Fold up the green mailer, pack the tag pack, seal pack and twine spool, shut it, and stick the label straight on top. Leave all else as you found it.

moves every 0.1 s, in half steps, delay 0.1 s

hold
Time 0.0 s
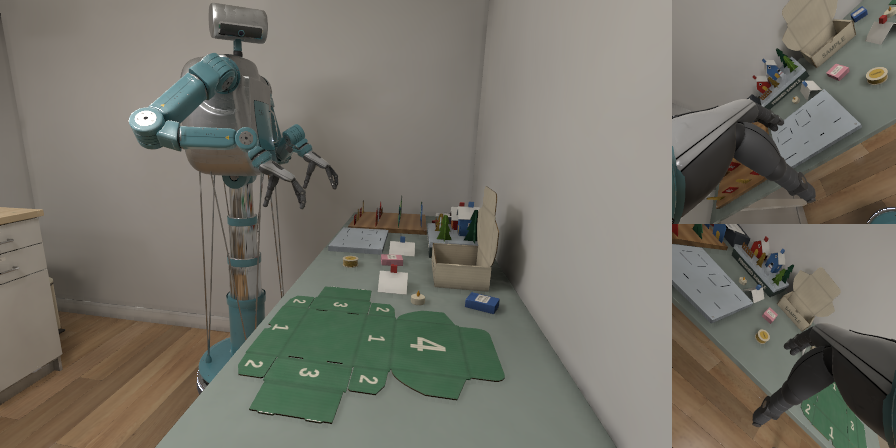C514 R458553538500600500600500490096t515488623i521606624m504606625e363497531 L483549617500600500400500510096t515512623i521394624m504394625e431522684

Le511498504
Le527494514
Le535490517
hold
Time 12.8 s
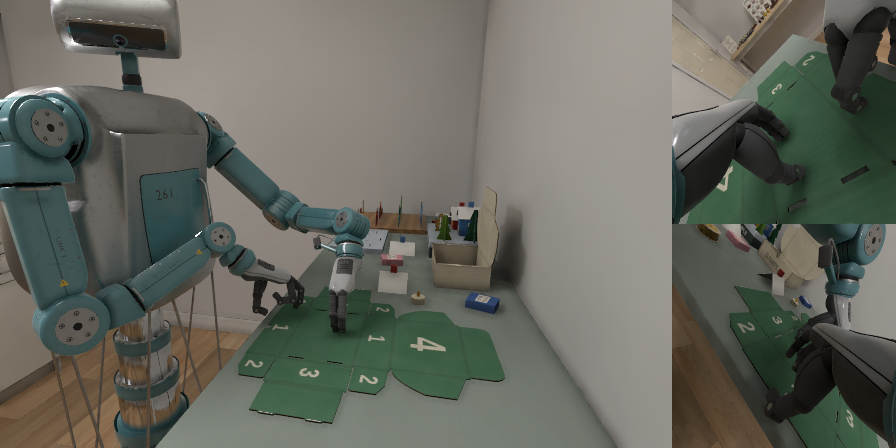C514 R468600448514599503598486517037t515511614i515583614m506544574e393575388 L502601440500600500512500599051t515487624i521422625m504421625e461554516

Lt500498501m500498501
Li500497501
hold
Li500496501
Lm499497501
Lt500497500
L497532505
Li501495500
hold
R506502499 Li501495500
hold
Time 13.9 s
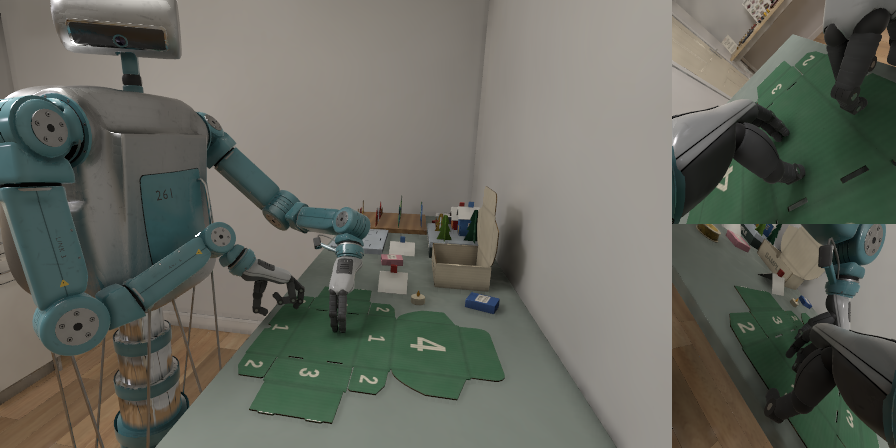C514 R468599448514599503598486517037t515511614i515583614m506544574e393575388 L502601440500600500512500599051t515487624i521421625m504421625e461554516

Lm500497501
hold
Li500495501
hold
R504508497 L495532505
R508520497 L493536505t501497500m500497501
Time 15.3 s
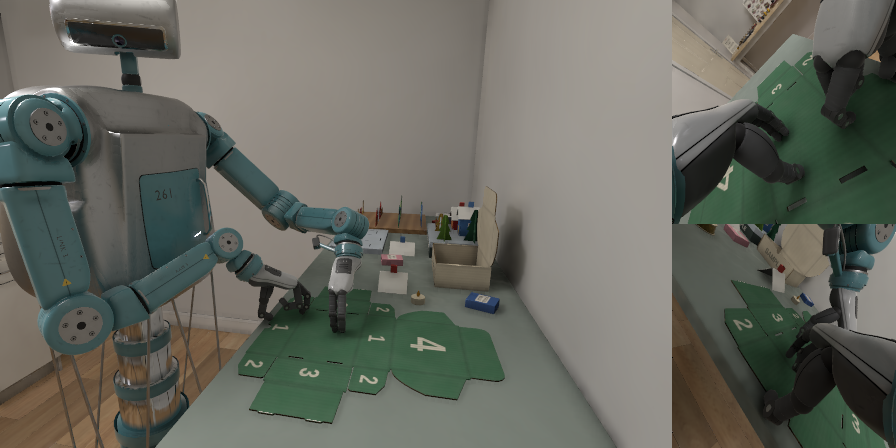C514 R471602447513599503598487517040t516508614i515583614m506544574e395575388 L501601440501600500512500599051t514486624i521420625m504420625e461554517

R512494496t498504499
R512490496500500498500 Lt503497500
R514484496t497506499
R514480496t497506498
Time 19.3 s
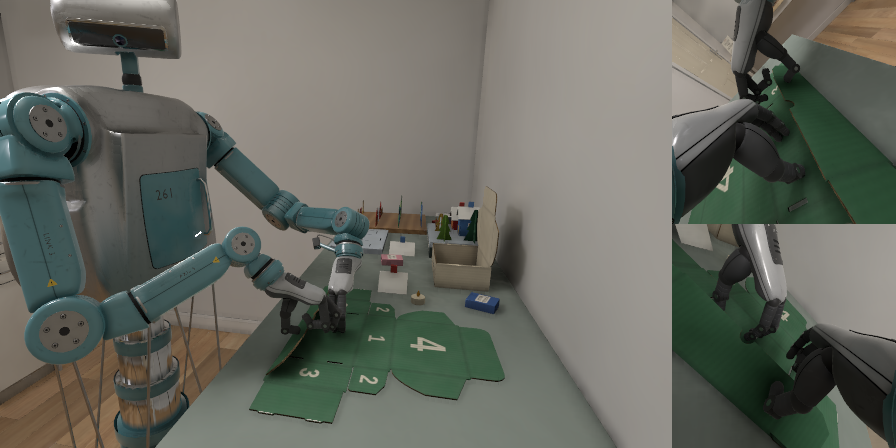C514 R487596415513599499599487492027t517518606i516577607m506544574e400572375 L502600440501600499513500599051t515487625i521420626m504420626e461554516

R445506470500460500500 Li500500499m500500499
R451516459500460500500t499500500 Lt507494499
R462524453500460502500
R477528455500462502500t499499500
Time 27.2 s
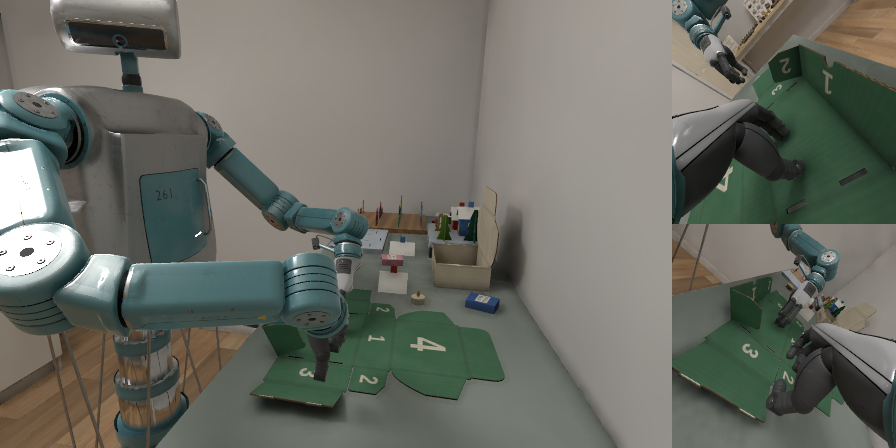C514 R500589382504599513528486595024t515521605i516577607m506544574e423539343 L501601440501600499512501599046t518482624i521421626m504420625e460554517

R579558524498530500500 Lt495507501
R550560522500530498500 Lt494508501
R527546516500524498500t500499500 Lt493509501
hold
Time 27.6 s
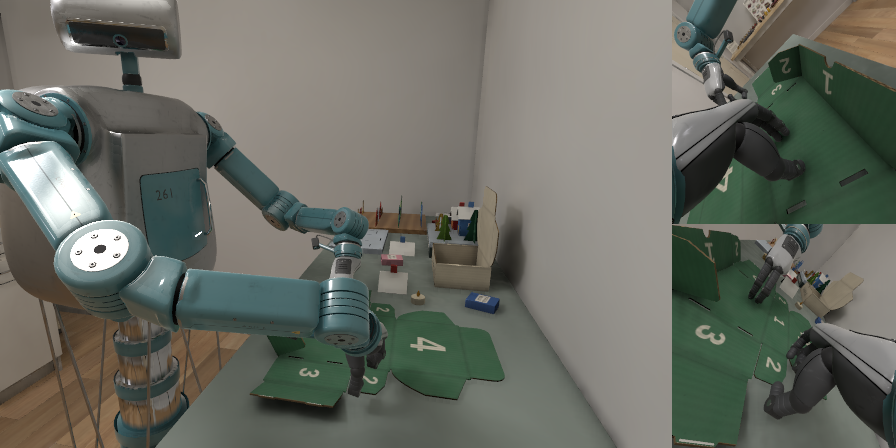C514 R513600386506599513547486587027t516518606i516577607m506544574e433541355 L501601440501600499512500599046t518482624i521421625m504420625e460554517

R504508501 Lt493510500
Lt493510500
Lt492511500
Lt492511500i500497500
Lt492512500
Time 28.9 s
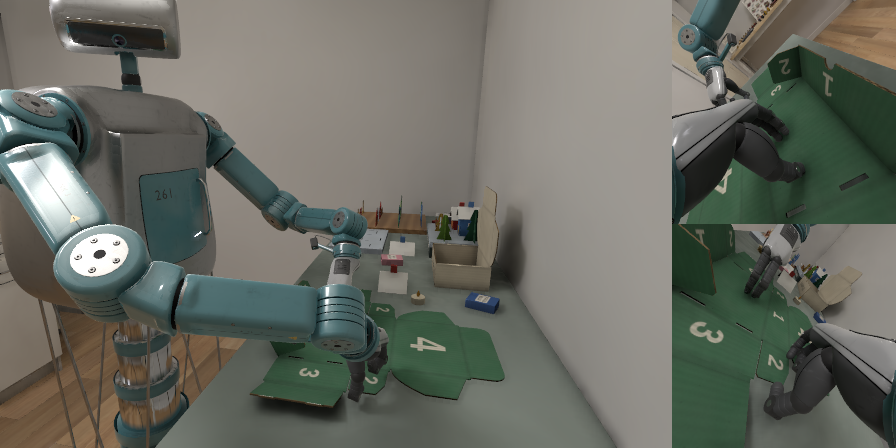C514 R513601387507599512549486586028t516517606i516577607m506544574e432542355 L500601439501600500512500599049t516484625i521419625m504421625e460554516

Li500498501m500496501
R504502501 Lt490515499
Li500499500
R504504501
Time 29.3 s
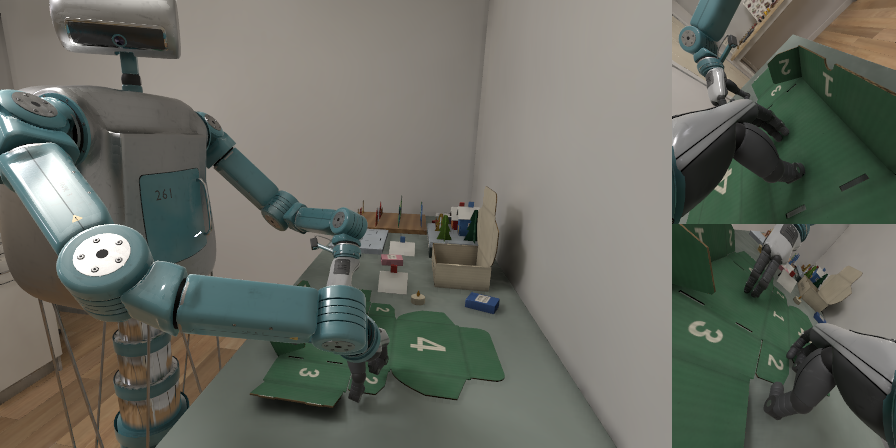C514 R514602387507599512549486586028t516517606i516577607m506544574e433542356 L500601439500600499512501599050t515485624i521420626m504420625e460554516

R505514503 Lt491515499i501498500
R505524507500502502500
R506522509 Lt491515499
R506514509 Lt491516499
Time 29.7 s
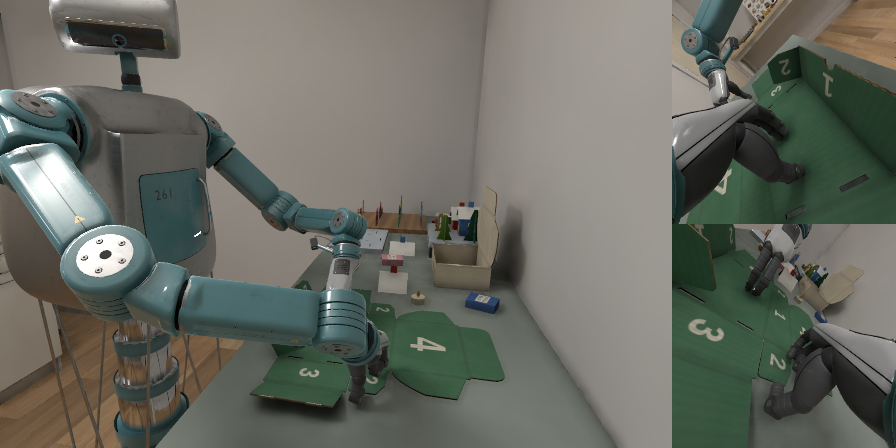C514 R514604387507599512550486586028t516517606i516577607m506544574e433543357 L500601439500600500512500599050t515485624i521420625m504420625e460554516

R506506513
R506506515
R506502515 Lm500497501
R506498513500500500500e501496494
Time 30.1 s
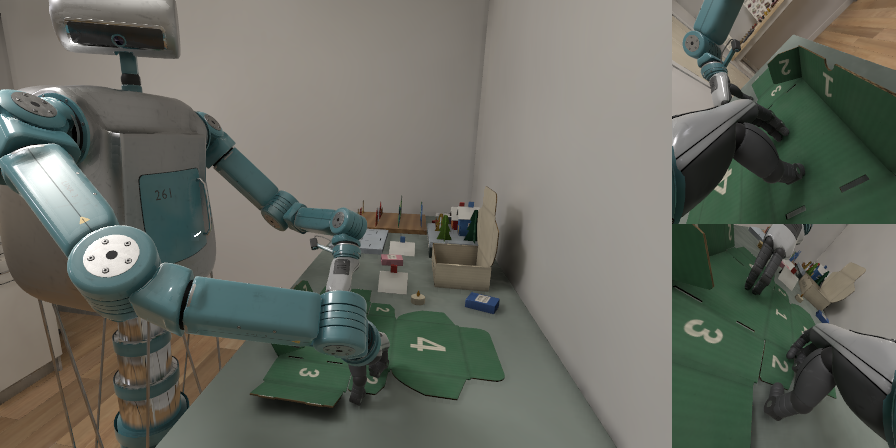C514 R514605389507599512550487585029t516516607i516577607m506544574e434543359 L500601439501600499512500599050t515486624i521420625m504420625e460554516

R506488511 Lt497505500i500501500m500499500
R506478513t502503499 Lt499497500i500504500m500502500
R507468517 Lt500495500
R508462523t502504498
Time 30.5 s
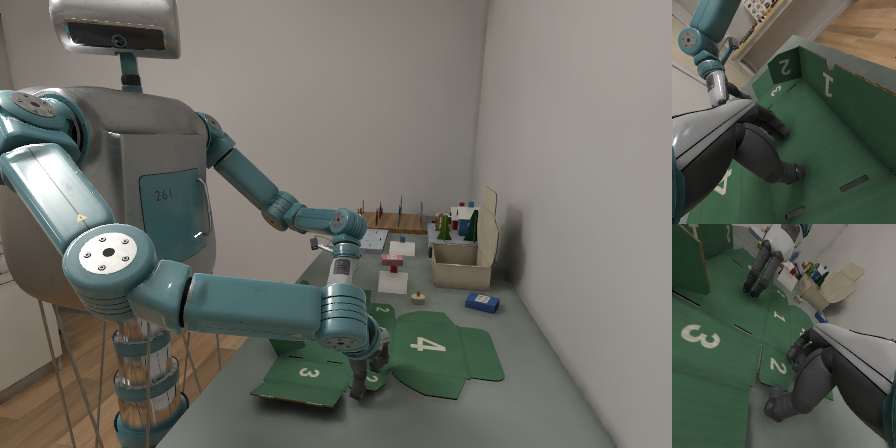C514 R514602390507599511550487586030t515515607i516577607m506544574e434542356 L500601439500600499512501599050t516486624i521420625m504420625e460555516

R509462533 Li500504500
R511464543t502504498 Lt499498500i500504500m500501500
R512472553t502504498 Li500503500
R513482559t501503499 Lt499500501
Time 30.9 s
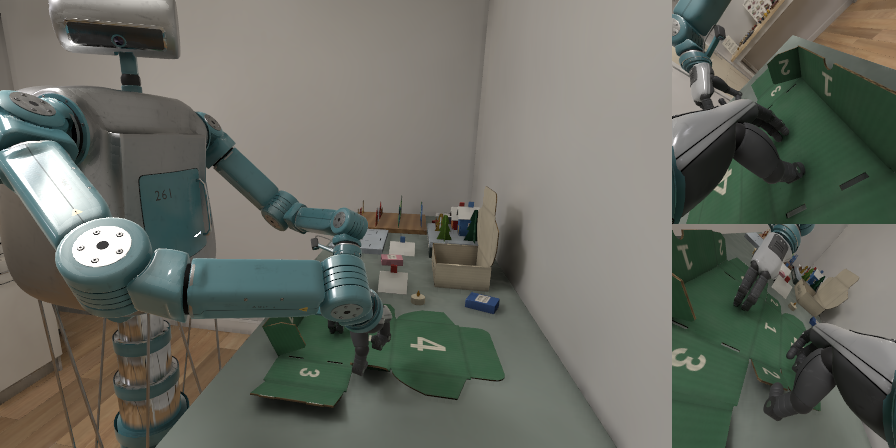C514 R515593394507599511550487586028t516517606i516577607m506544574e434540355 L500601439500600499512501599049t516485624i521419625m504421625e460555516

R514494561 Li500503500m499500500
R513506559 Lt499501501i500503500
R513516555t500499501 Li500503500
R514522550t500498501
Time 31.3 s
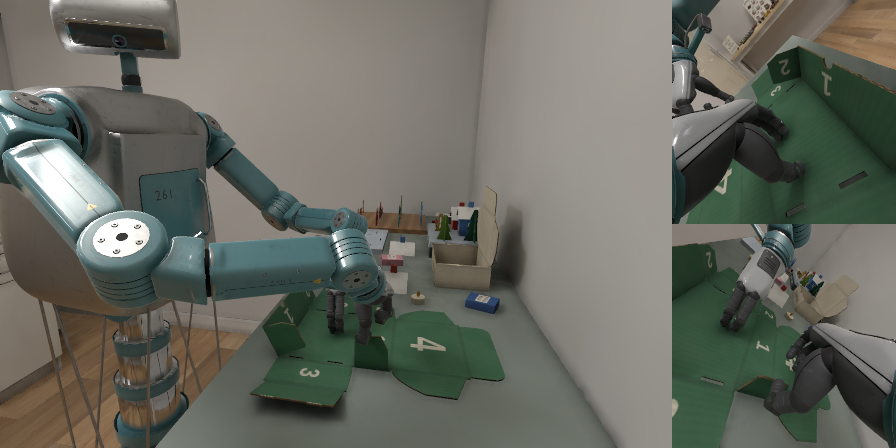C514 R518589404507599511550487586024t517521605i516577607m506544574e438539359 L500601439500600499512501599049t516484624i521418625m504421625e460554517

R514524548t499498501 Lm500499500
R511532543t499498501
R510540535
R511544529t500498500 Li500503500
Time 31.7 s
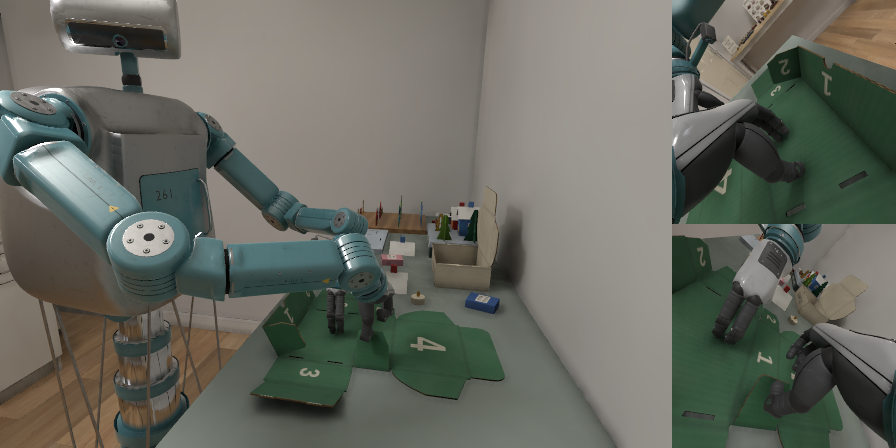C514 R520594415507599512550487586027t516519606i516577607m506544574e440541366 L501601439500600499512501599049t516484624i521418625m504421625e460554516

R509538519t499499500 Lt499502500
R506526509
R505514503
Rt500499500 Lt499502501
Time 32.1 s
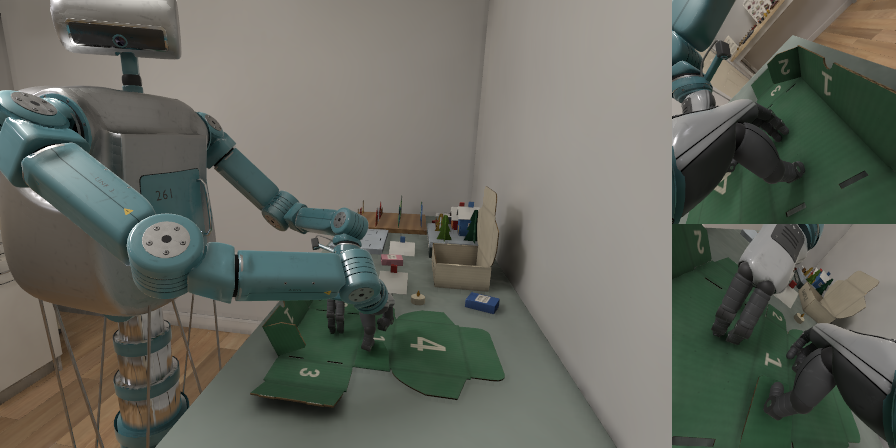C514 R521601420507599512550486585028t516517606i516577607m506544574e442543372 L501601439500600499512501599049t517484623i521418625m504421625e460555516

R504504499
Lt499501501
Rt501500500
R502504500
R499490494 L501522516500498502500t499502501
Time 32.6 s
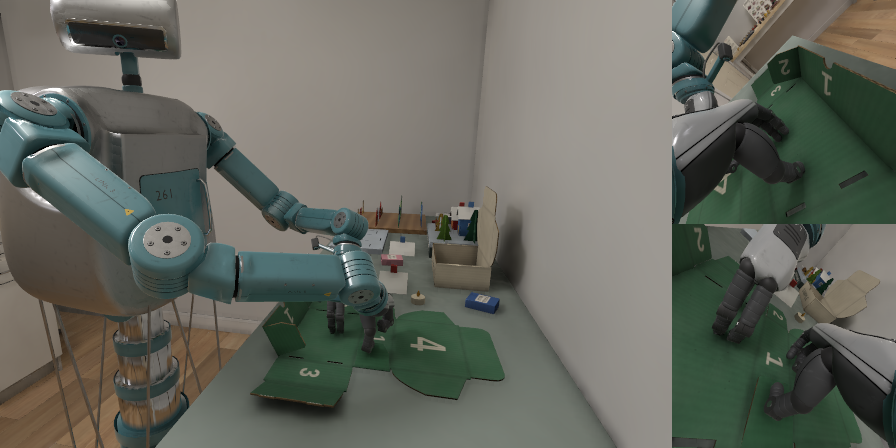C514 R521601420507599512550486585028t516517607i516577607m506544574e442543373 L501601439500600499512501599049t517484623i521418625m504421625e460555517

R492464485e491488459 L502484524498492502500t499506502i500498501m500495501
R480442475 L504446536496486501500t499513501i500494500m500491500
R461434474 L503416546494484499500t499513500i500490500m500490500
R444444476 L497420561494484499500
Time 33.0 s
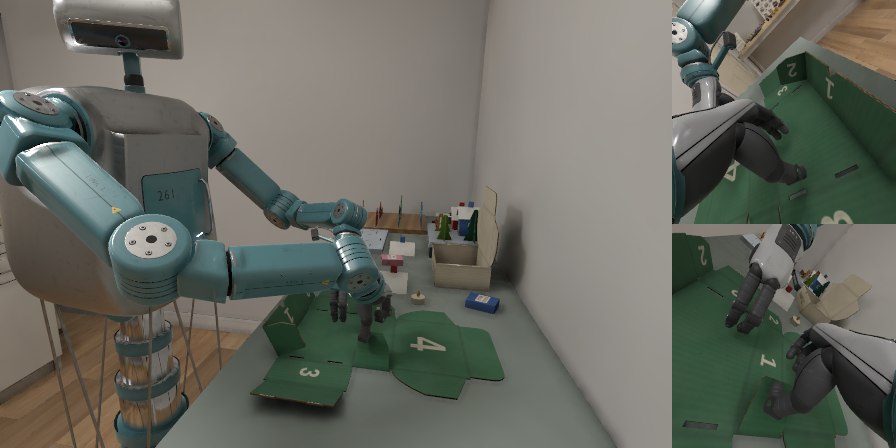C514 R518593416507599511550487585028t516517607i516577607m506544574e440541365 L501593445500600497505503600061t515491625i521415626m504414625e460554522

R429464487 L493434574494484499500
R427484497 L492452576494486501500
R438498504 L492472564494486501500
R458504505 L493486544496488501500
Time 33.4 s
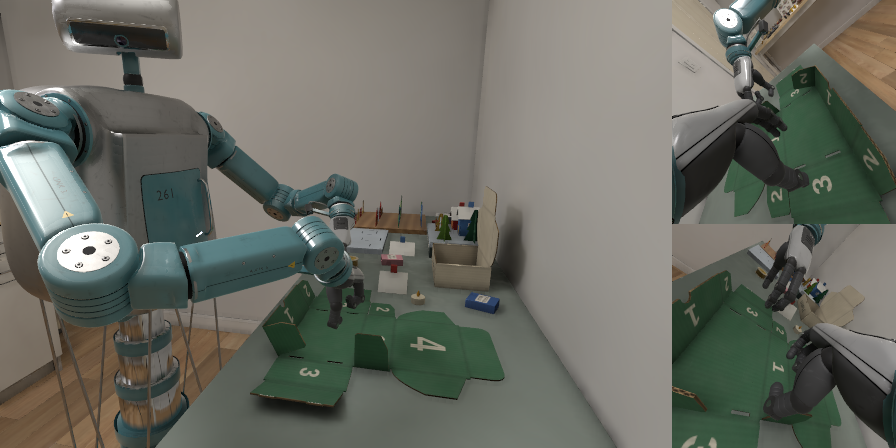C514 R503586414507599511550486585028t516517607i516577607m506544574e430541351 L500580460501600493494507600072t515497624i521409625m504410625e457552537

R482504503 L497496521
R496504501
hold
hold
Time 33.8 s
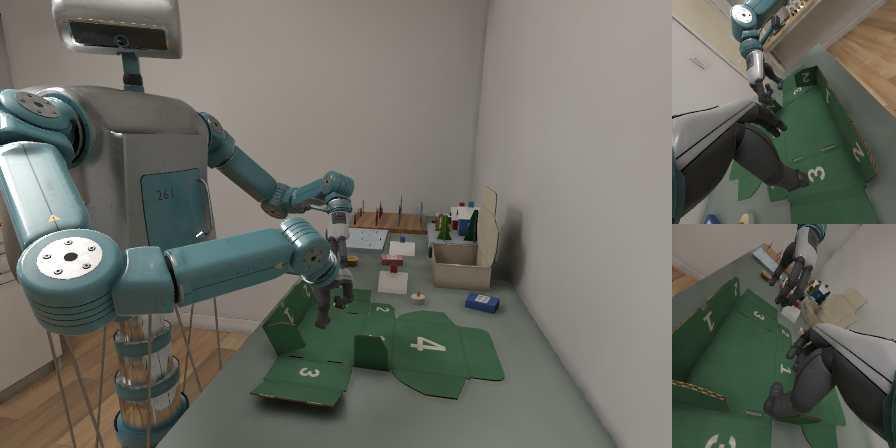C514 R500586414507599512550486585028t516517607i516577607m506544574e427542348 L500579464501600492490509599073t515497624i521409625m504410625e454551543

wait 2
R498498500 L500502500
hold
L500502500
hold
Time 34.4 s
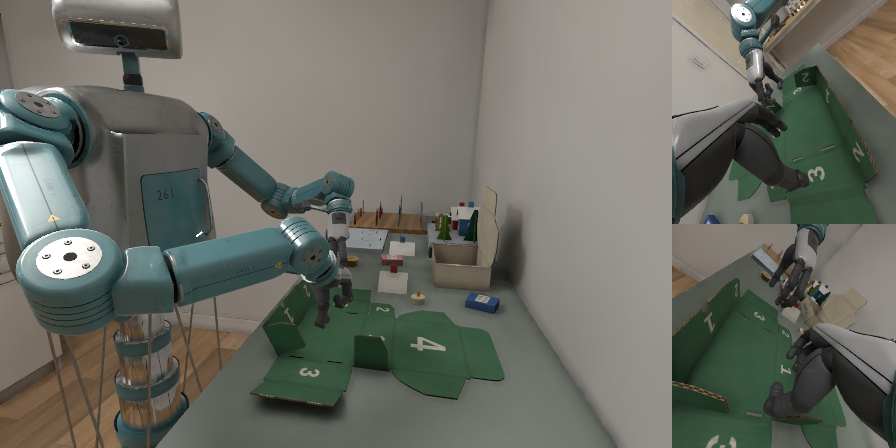C514 R499586415507599512550486585028t516517607i516577607m506544574e427542348 L500579464501600492490508599073t515497624i521409625m504410625e454551543

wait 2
Rt500500502i500502504m500500502
Rt501494511i500510513m499502518
Rt500484517i502521517m499516539
Rt498475514i503522512m498548547
Rt499478506i505517504m499559533
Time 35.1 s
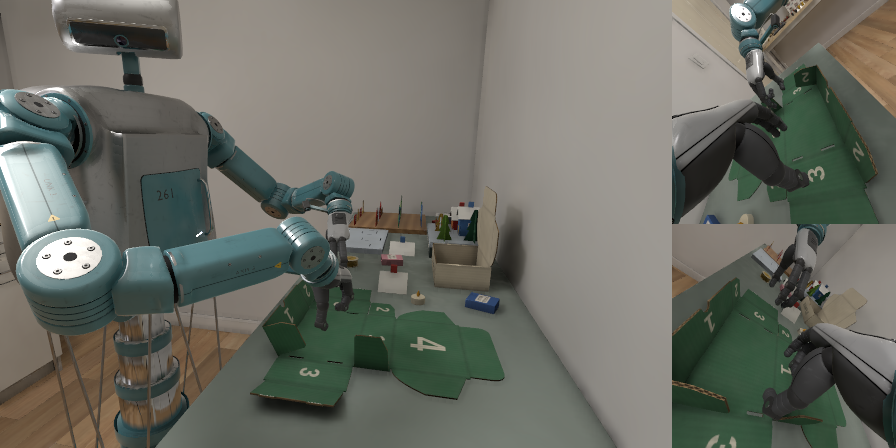C514 R499586415507599512550487585050t517507621i517593623m505550603e427542348 L500579464501600492490508599073t515497624i521409625m504410625e454551543

Rt499486500i502507500
Ri502503500m500523501
Ri501501500m500508499
hold
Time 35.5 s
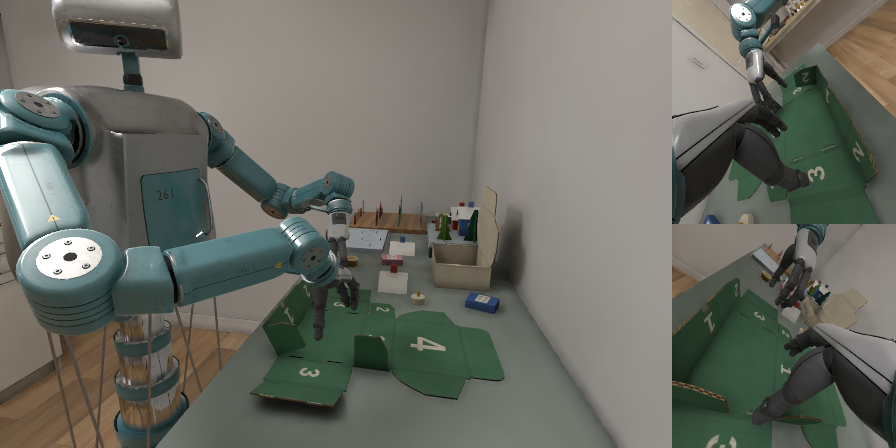C514 R499586415507599512550486585096t516488623i520605625m504604626e427542348 L500579464501600492490508599073t515497624i521409625m504410625e454551543

hold
Lt501502500i499497500m500508498
Lt501507500i497492500m501527489
Lt500512500i495490500m502544466
Lt500512499i495491499m502537458
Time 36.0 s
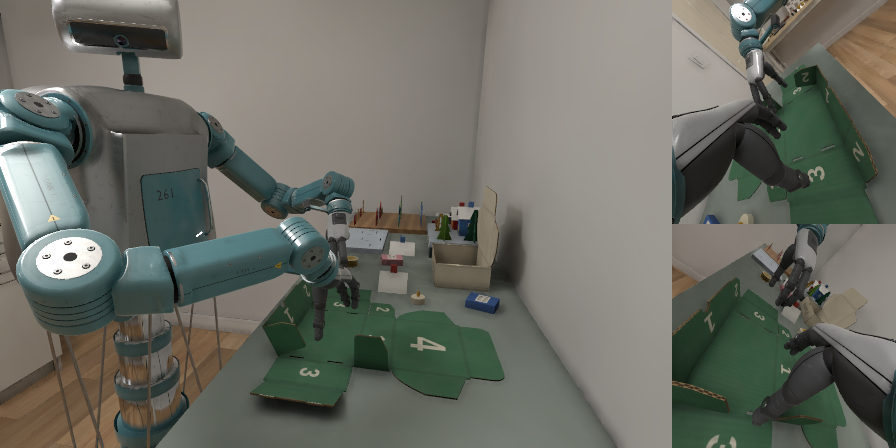C514 R499586415507599512550486585096t516488623i521606624m504606625e427542348 L500579464501600492490508599071t515499624i520406626m504420622e454551543

Lt500508499i497493498m502520466
Lt500504499
Lm500502493
Lm500500495
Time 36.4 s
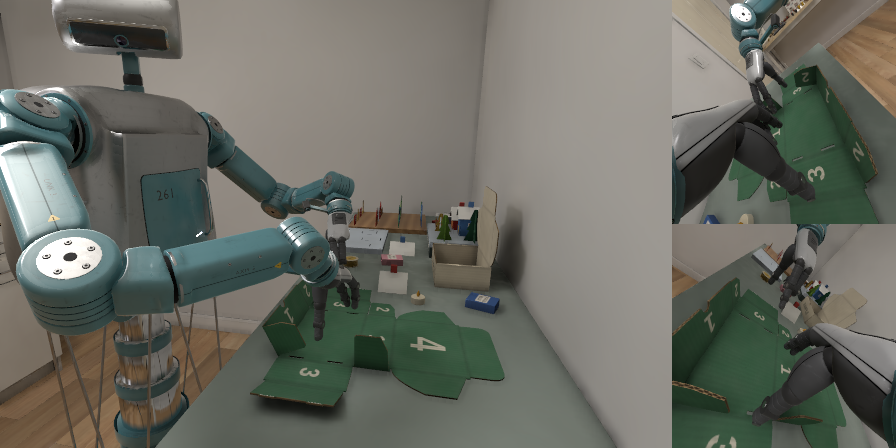C514 R499586415507599512550486585096t516488623i521606624m504606625e427542348 L500579464501600492490508599070t515512623i516396624m506457580e454551543

Lm500499496
hold
Lm500500499
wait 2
R498506502498496500500t500508501i500493501m500496500 L484496502498492500500t500496501i499506501
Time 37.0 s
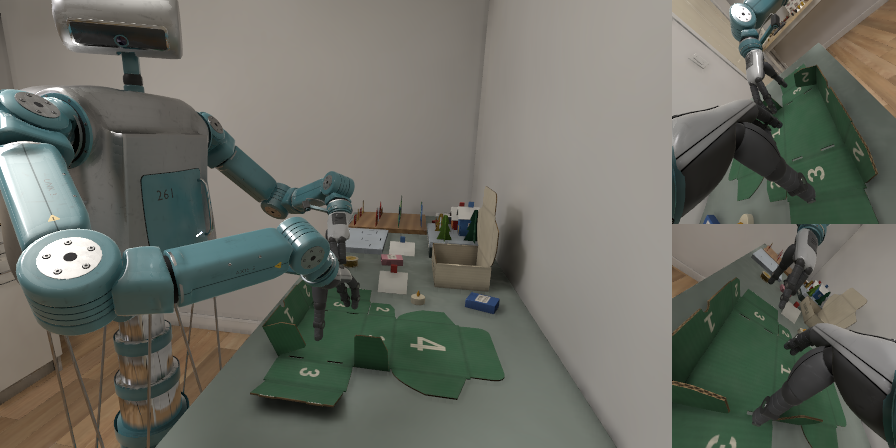C514 R499586415507599512550486585096t516488623i521606624m504606625e427542348 L500579464501600492490508599071t515512623i516397625m506456575e454551543

R499512506496494503500t500514501i500487501m500490500 L469494507498486500500t500490502i499511501
R499514508496494503500t500515501i500486501m500488500 L461492508498484500500t500489501i500512500
R499514508496494501500t499512500i500488500m500488500 L462492506498482500500t500488500
R499514506496492501500t499512500i500489500m500488500 L462494504498482498500t500490495i500507491
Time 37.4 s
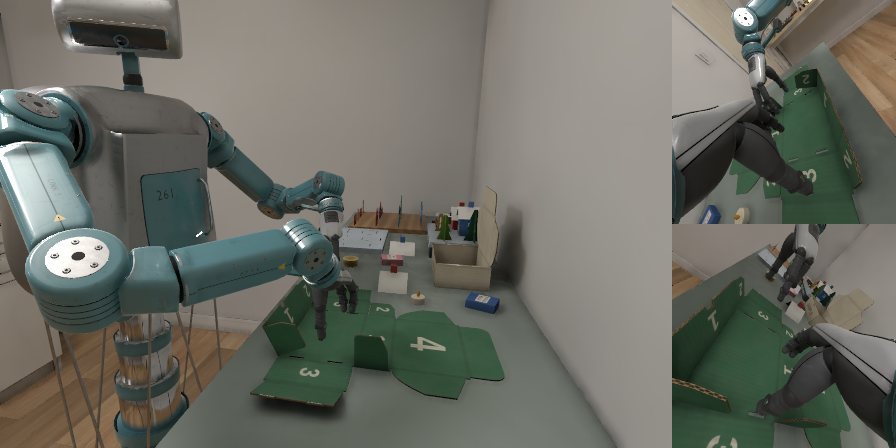C514 R499588415505599510548488587084t516498625i521596626m504600625e428542350 L495579465501600491484509598060t515506624i515406627m506457574e449552547

R497514507496492501500t500506500i500489500m500488500 L462496504500484498500t500489490i500511484
R497514509496494503500t500506500i500496500m500489500 L462496504498484500500t501488483i501511483
R499514508496494503500t500504500i500496500m500495500 L462498502498482500500t501490486i500502492
R499514506496494503500t500501500m500500499 L461502498500482500500t500496492i501502496
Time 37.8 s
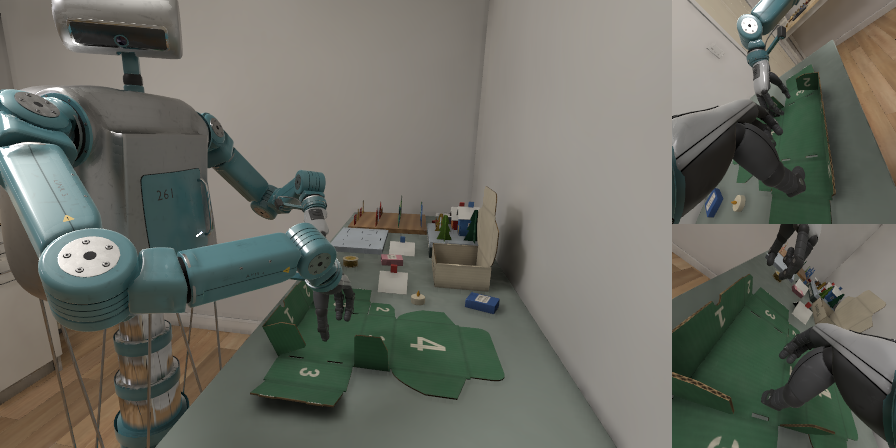C514 R499591417504600507543492590057t515510625i521581626m504583625e429543352 L486577466504599490470511595035t516489616i516421611m506457574e443554551

R499516506496492501500t500508499i500493499m500498499 L461504496500484500500t499500500i500500499
R499514506496492501500t500500499i500499500m500499500 L464510491498484500500t499496500i501506497m500500498
R499514508496494501500t500507499i500496499m500496500 L468514487498484500500t500499499i500500499m500500499
R499514508496494503500t500498500i500503500m500499500 L473520482498484500500t500495497i500504499m500500498
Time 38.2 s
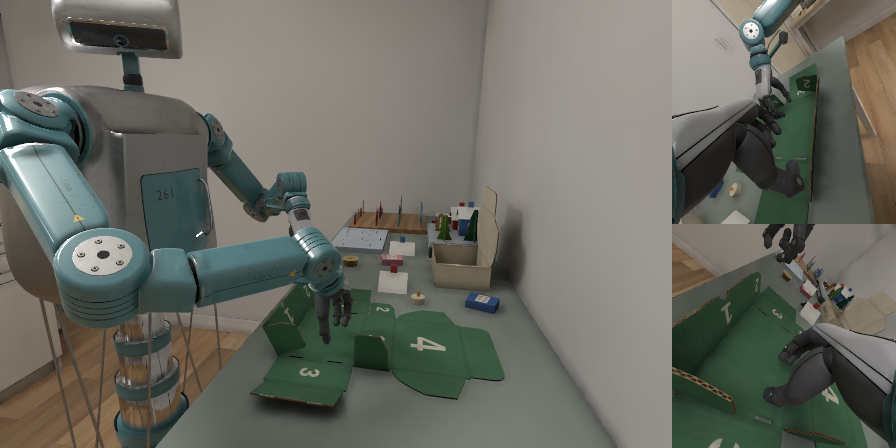C514 R498594418502600505538495592048t515516624i521577625m504581625e431543354 L478578465505599489458512590029t516484609i516423607m506457574e436557553

R499514506496494503500 L480524479500484500500t500501499i499499501m500500501
R499514506496494501500t500497501m500501501 L488526476500484498500t500499499i500502500
R499514508496492501500 L494528475498482498500t501501500i500498501
R499510506496492501500 L500528474498482500500
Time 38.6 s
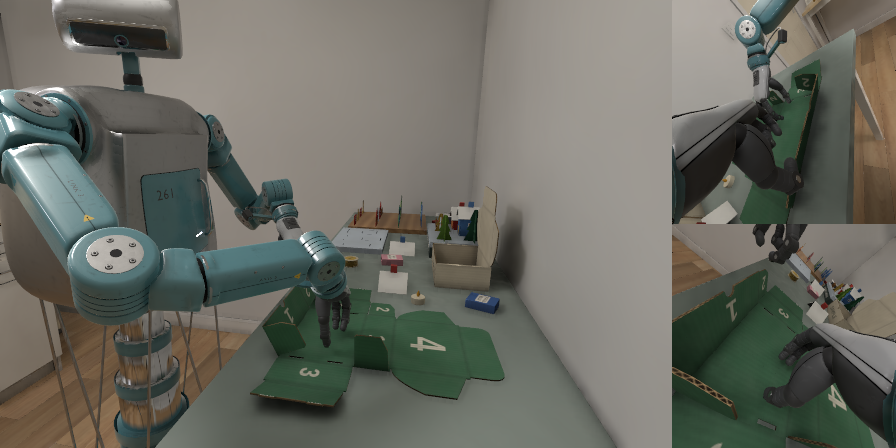C514 R498597420501600503534497594049t515515624i521579625m504579625e433544357 L474582461506599489448512585026t516482607i516425607m506457573e430562548

R499508504496494501500 L504526475500484500500t500501500
R500516502 L505524479500484498500
R500524500 L506520485498484498500
R500526500 L517532491
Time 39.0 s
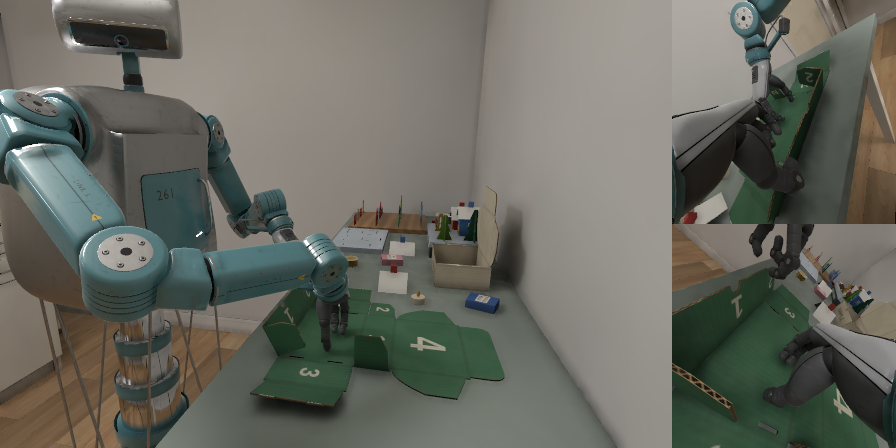C514 R498599421500600500530500595051t515514625i521580625m504580626e434544359 L474588456508599489438513577027t516482607i516424608m506457574e426568541

R498532498m500501500 L529544493500496500500
R497534496t500501500 L539526492
L541500491
Rt500503500i500501501 L537490492
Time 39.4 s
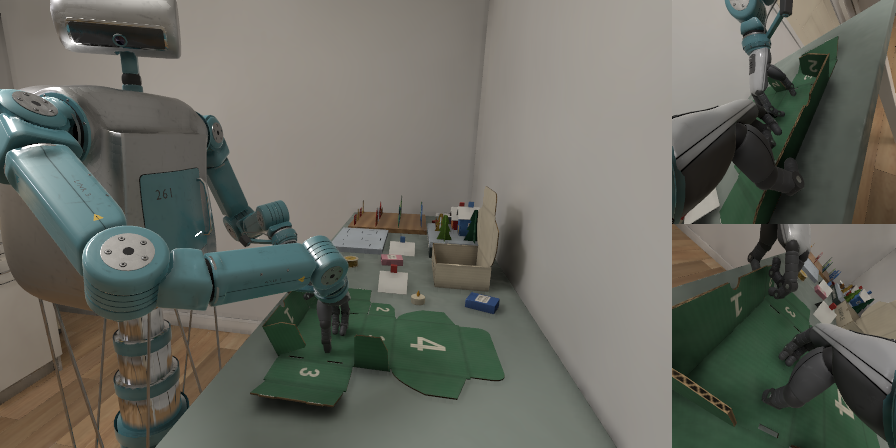C514 R498601421501600500530500595051t515512624i521579625m504578625e434544360 L479595454509599489433514573027t516483607i516424608m506457574e425569538

R497534494500500502500m499503501 L530492495
Rt500504500i500502501 L522496501500502500500
Rm499503501 L513502508500504500500
Rt499505500 L502512528500508500500
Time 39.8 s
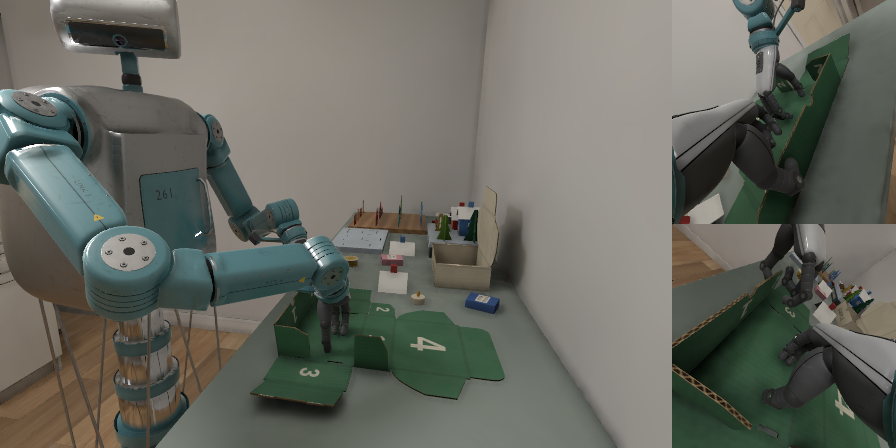C514 R499601421501600500530500595052t516512624i521578625m504579625e434544360 L484593452509599489434514573028t516483607i516424608m506457574e430568536

Rm500503501 L493524548500514500500
L497530559500518500500
Rt499505501i500503501 L503534558500518502500
Rt499506501m500503501 L511534547500514502500
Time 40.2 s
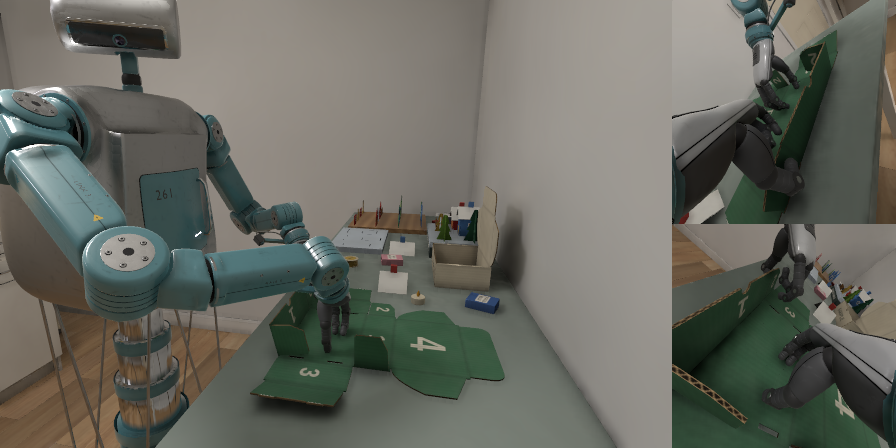C514 R499601421501600500530499595052t516512624i521579625m504579625e434544360 L484597461509599489441515579028t516483607i516424608m506457574e429564547

L514532534500510500500
Rt498506500m500503500 L509520519
hold
R495536497t498506499i499503500
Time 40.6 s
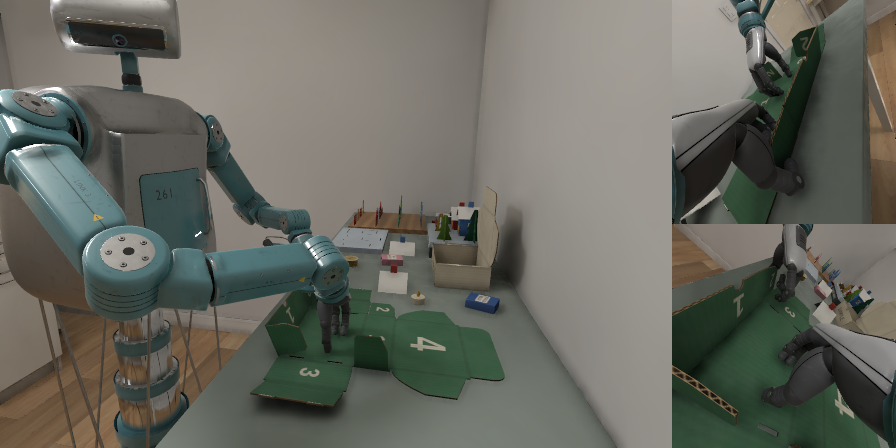C514 R499600421501600500530500595052t516513625i522579626m504580625e434544360 L486603469508599488447514584028t516483607i516424608m506457574e429559554

hold
Rt498507499
Ri499504500
Rm500500501 L504502499
Rm500499501
Rt498508500
Rm500498501
hold
Rt498509500m500498501
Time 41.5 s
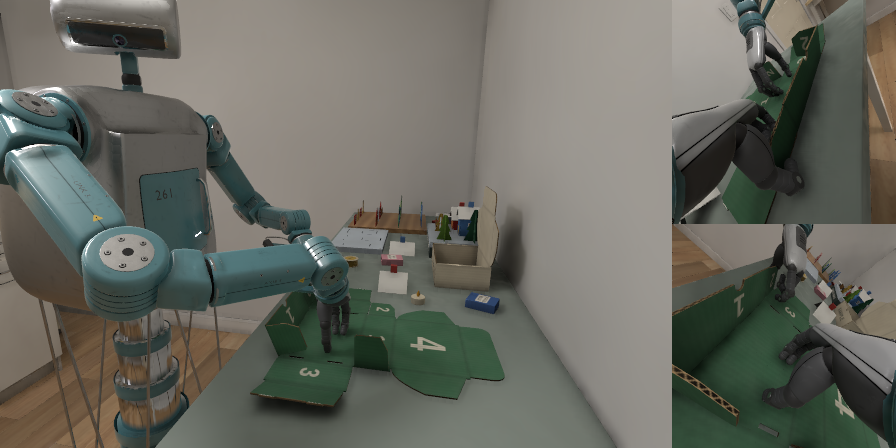C514 R498601421501600500530500595053t515512624i521580625m504582625e434544360 L486603469508599488447514584028t516483607i516424608m506457574e429559554

Rm500497501 L504502499
L506502499
Rt497510500
Rt498507500i500502501m500498501
Rt500508499i501497500m500498500
Rt500509499i501495500m500497500
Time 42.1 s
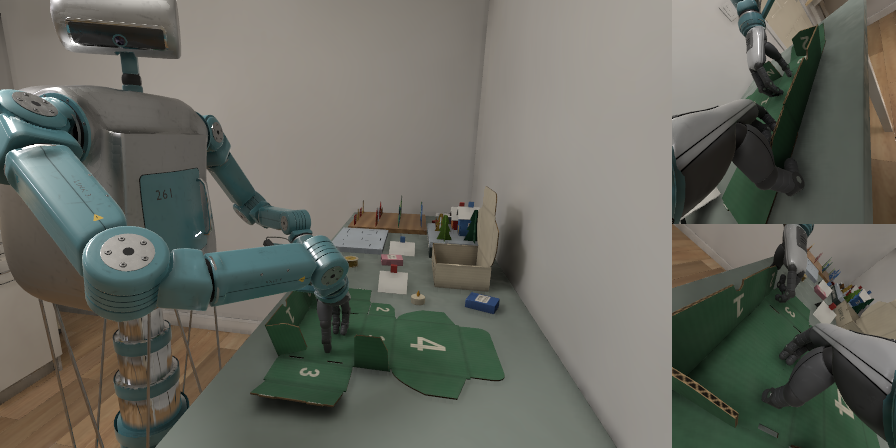C514 R499600421501600500530500595054t515512625i520580626m504581625e434544360 L486603469508599488447514584028t516483607i516424608m506457574e429559554

L508502497500508502500
L515502496500522502500
L524496488500532500500
L533488477500536500500
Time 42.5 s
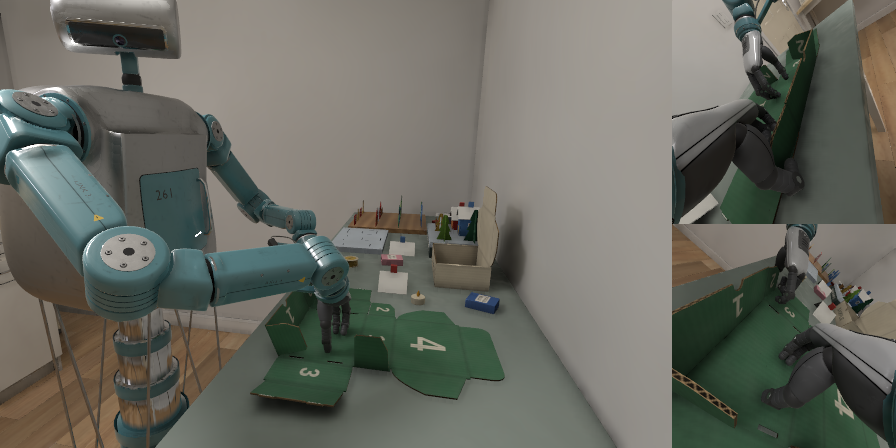C514 R499601421501600500530499595054t516511624i521580625m504580625e434544360 L487603468506599487456514589028t516483607i516424608m506457574e433557554

L533484464500536500500
Rt499509500m500499500 L527484453500538500500
Rt499508500 L516488449500538502500t500499500
L506492446500538502500
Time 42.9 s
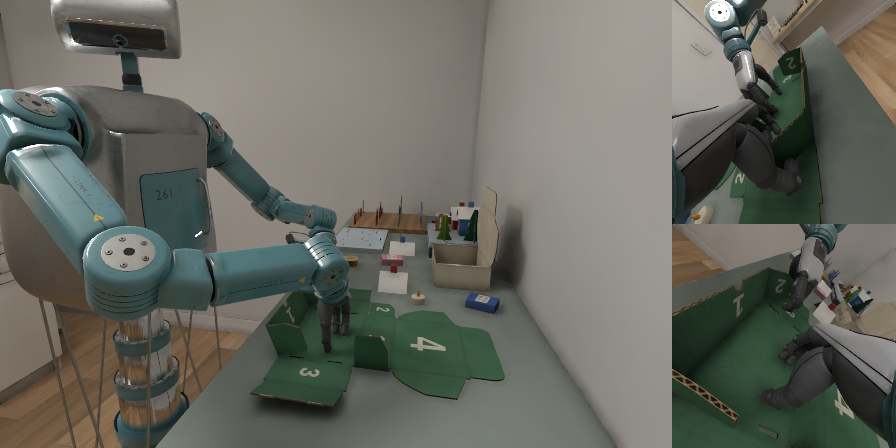C514 R499601421501600500530499595054t516511624i521580625m504580625e434544360 L493599460503599486482514597028t516483607i516424608m506457574e445554549

L496496448500534500500
L490500449500528500500
L482504452500524500500
L475506455498520500500
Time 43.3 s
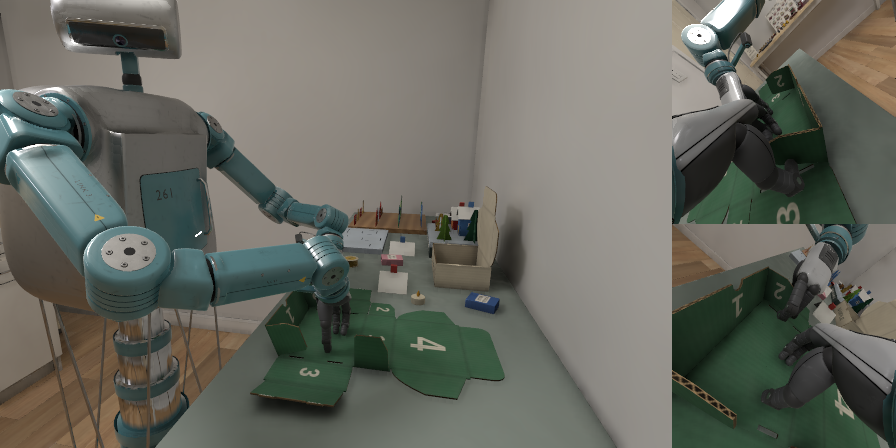C514 R499601422501600500530500595054t516511624i521579625m504580625e434544360 L491598450499599487505513599030t516484607i516424608m506455575e453554538

L472510464498516500500
L469514472500512502500t501499499
L473512482500508502500
L482510491
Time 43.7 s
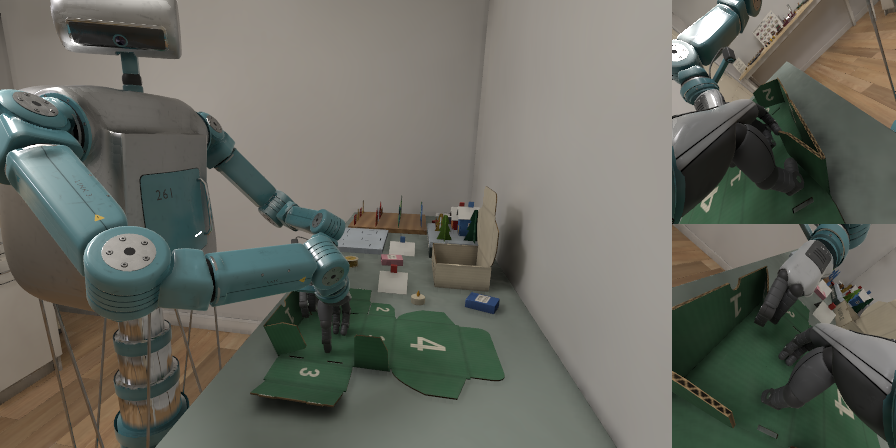C514 R499601422501600500530500595053t516511624i521579625m504579625e435544360 L484600443497599486517514598027t516482606i516424608m506456574e455556532

L497494496500500500500
L514468500
L529446502
L531440501
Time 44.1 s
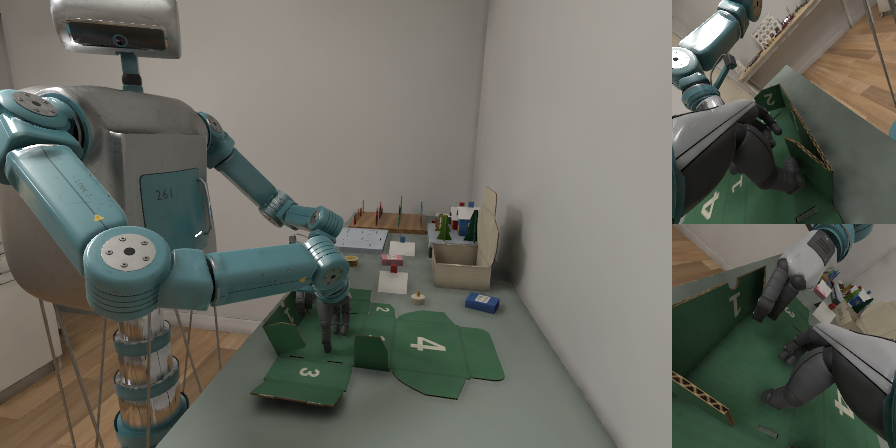C514 R499601422501600500530500595053t516511624i521579625m504579625e434544360 L484596442497599486517514597027t517482606i516424608m506456574e455556532

L529442520t500501500
Ri500497500 L526444551
L527456579500502500500
L537476591
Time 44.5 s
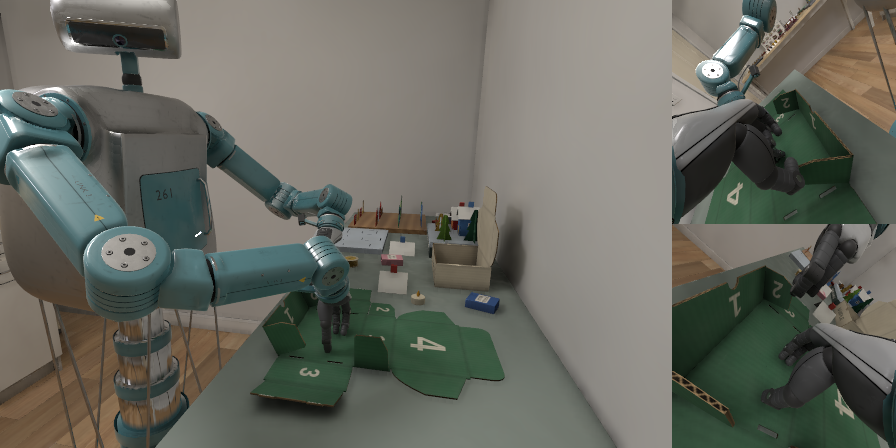C514 R499601421501600500530500595053t516511624i521580625m504579625e435544360 L490583449498599486517514597027t517482606i516424608m506456574e459550535

L543496594
L547512594500502502500
L551526591
L550538587
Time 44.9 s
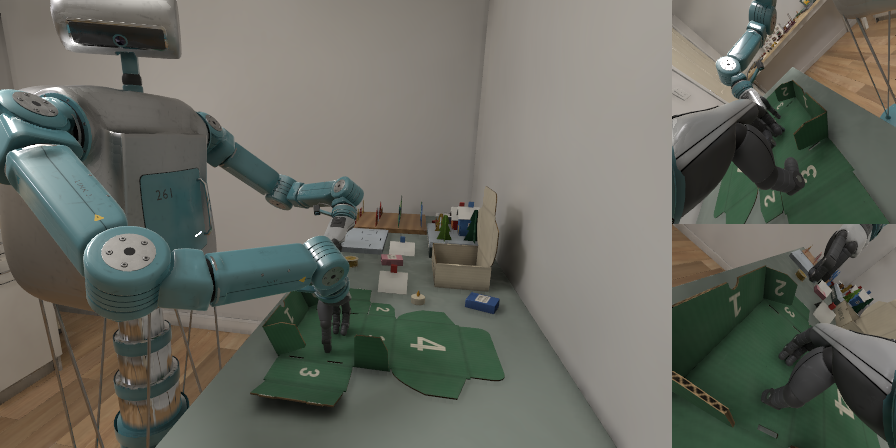C514 R499601422501600500530500595053t516511624i521580625m504579625e435544360 L498583470497599486519515597027t517482606i516424608m506456574e457545547

L547552580502502500500
L545566570
L536570551
L524562527500502500500
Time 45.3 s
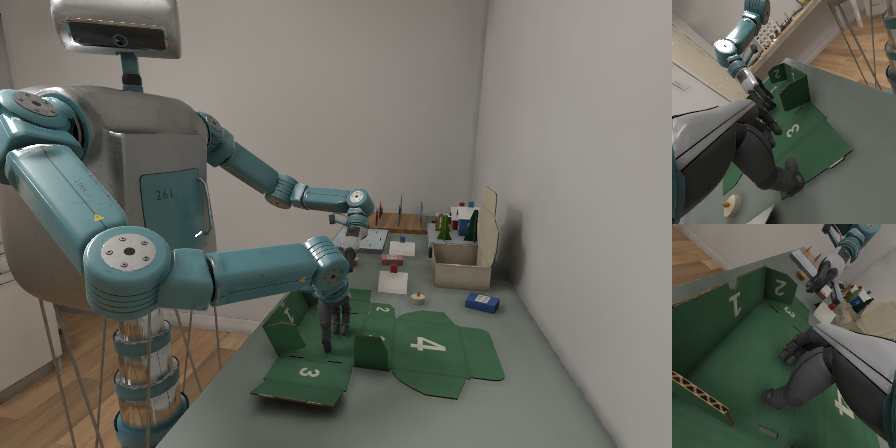C514 R499601422501600500530500595053t516511624i521580625m504579625e434544360 L508594486497599486520514597027t517482606i516424608m506456574e456545549

L514544510
hold
L504506499
hold
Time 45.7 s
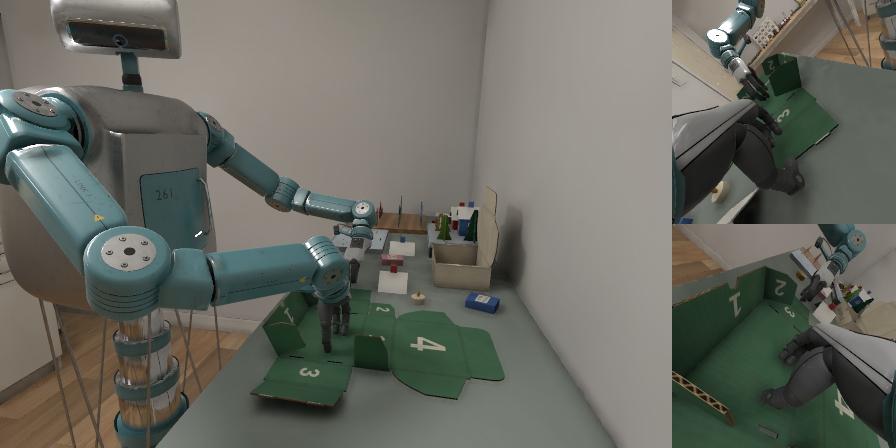C514 R499601422501600500530500595053t516511624i521580625m504579625e435544360 L510602488497599486521515597027t517482606i516424608m506456574e457547545

hold
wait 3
L501516496
L501526492
L500522490
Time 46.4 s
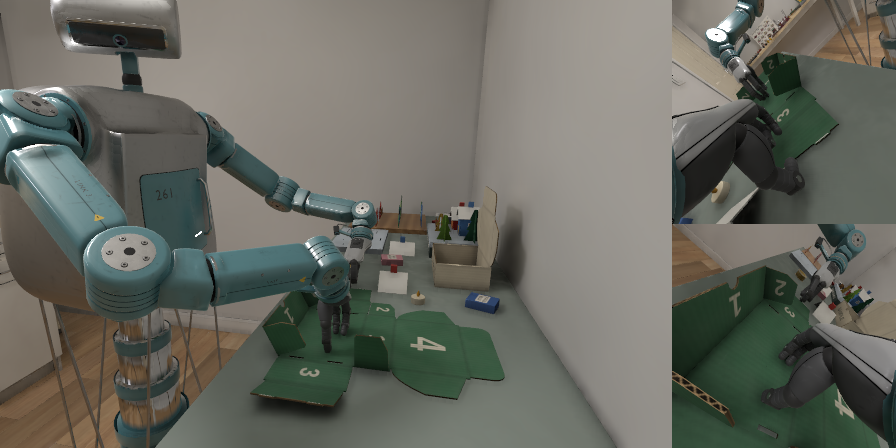C514 R499601422501600500530500595053t516511624i521580625m504579625e435544360 L510603488497599486520514597027t517482606i516424608m506456574e457547545

L500512488
L499506484t499500500
L499506480
L499502484
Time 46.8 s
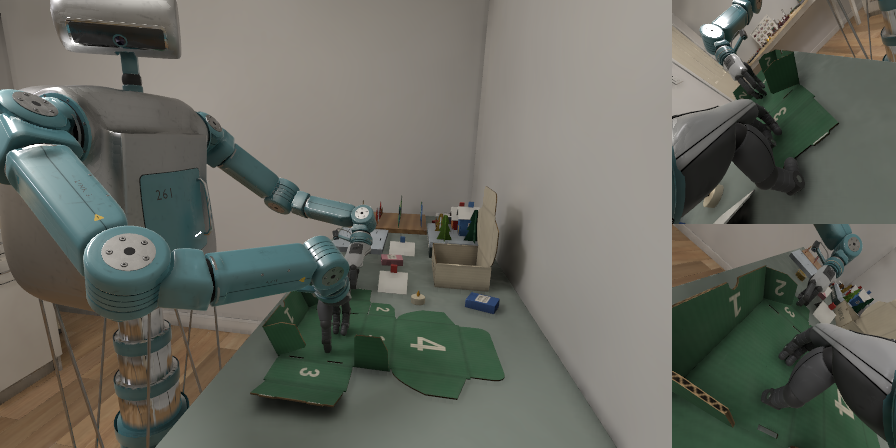C514 R499601422501600500530500595053t516511624i521580625m504579625e435544360 L509605486497599486520514597027t517483606i516424608m506456574e457548543

L500498486
L500490488
L500480488t499497499
L499470484t499496498
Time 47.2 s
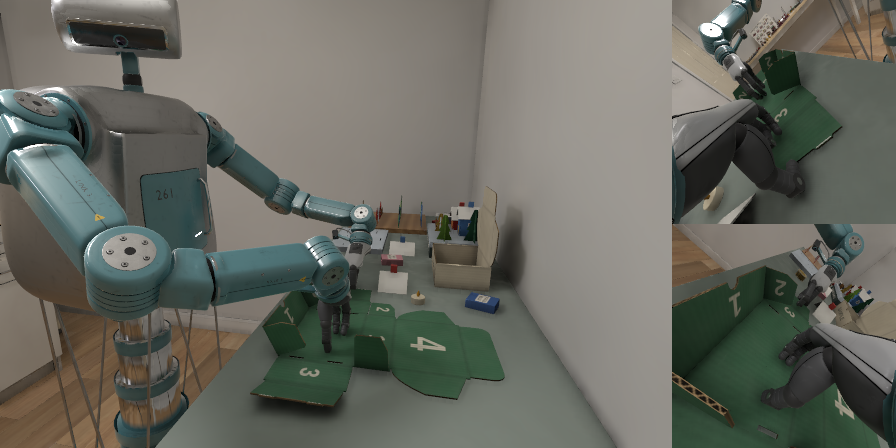C514 R499601422501600500530500595053t516511624i521579625m504579625e435544360 L509604485497599487520514597030t517485608i516424608m506456574e457548543

L499466478t499495498
L495466470
L494468464t498494497
L493472457t498493497
